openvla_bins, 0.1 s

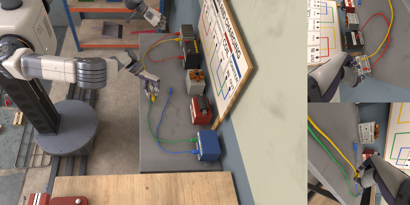R -2 -31 1122, 11 97 22, 98 -14 13, 4, tips 13 31 125, 16 56 126, 7 44 65, -9 41 57, -21 41 52. L 51 -454 1350, 60 7 79, -54 -70 47, 14, tips 16 -27 124, 15 -67 126, 6 -44 74, -10 -40 66, -21 -39 60. Base. Camera 1741, 4 -58 -82

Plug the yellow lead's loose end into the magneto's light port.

133 120 130 135 116 112 0 127 129 128 128 128 128 128 128 128 128 128 128 128 128 128 128 128 128 128 128 128 36 128 128 128 128 128 128 128 128 128 128 128 128 128 128 128 128 128 128
